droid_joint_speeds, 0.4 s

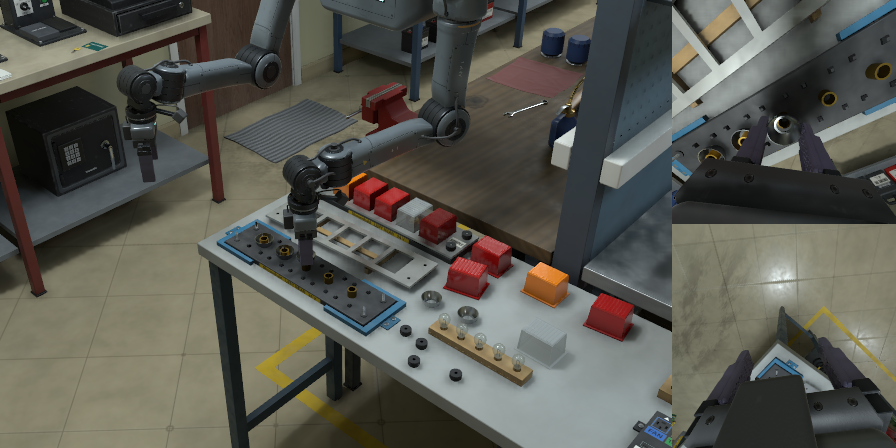R joints 20 1 -2 87 5 -107 35, 540 -246 208, 0 0 -100, -63 -78 0, 94. L joints -2 1 -18 91 -1 -89 -21, 399 126 62, 0 0 -100, 64 77 0, 44. Torso joints 668. Base. Camera 1418 1212 1154, -59 -58 -56, -69 72 -1

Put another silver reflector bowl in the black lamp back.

[0.00, 0.00, 0.00, 0.00, 0.00, 0.00, 0.00, 0.00, 0.00, 0.00, 0.00, -0.03, 0.00, 0.03, 0.00, 0.55, 0.000, 0.000, 0.000, 0.000]
